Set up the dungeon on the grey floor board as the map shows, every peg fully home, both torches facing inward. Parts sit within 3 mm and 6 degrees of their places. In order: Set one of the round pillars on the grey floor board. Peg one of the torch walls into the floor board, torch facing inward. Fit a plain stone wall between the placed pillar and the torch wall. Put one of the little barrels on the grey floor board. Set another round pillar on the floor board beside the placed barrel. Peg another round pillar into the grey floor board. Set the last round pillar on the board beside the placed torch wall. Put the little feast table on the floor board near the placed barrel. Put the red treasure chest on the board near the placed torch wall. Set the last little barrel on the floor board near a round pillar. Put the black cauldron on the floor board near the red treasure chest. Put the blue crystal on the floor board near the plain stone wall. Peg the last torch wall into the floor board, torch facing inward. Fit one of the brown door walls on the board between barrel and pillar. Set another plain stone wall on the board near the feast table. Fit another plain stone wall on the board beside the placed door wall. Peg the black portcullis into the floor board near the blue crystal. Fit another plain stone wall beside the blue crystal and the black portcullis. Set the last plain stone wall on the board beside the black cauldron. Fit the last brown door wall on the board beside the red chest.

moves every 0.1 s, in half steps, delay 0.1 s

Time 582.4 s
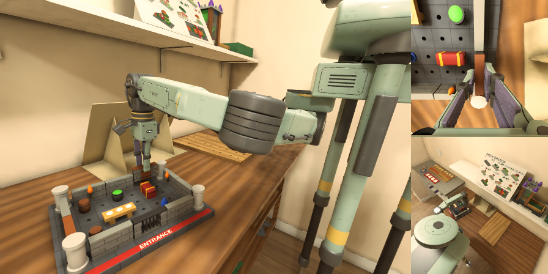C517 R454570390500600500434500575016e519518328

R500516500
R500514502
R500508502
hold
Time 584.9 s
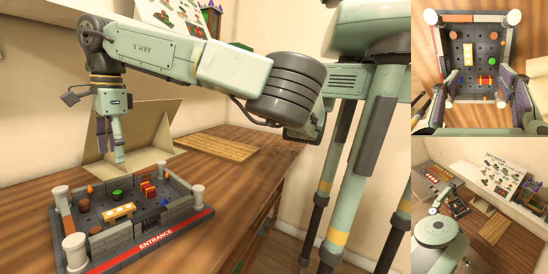C517 R446545354500600501434500575075e529505323

R495512484500500502537
R499506494500500500500
hold
hold
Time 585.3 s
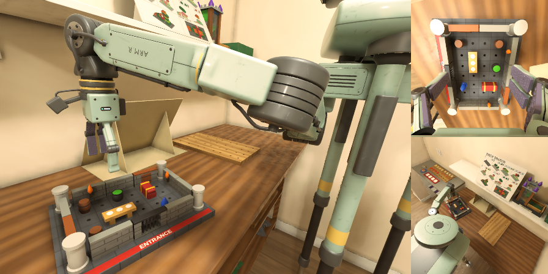C517 R445548349500600500434500575110e530506323

hold
hold
hold
hold
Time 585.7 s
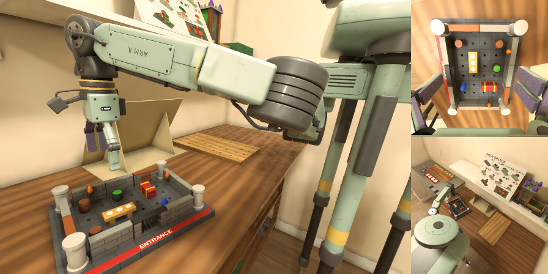C517 R445548349500600500434500575120e530506323

hold
hold
hold
hold
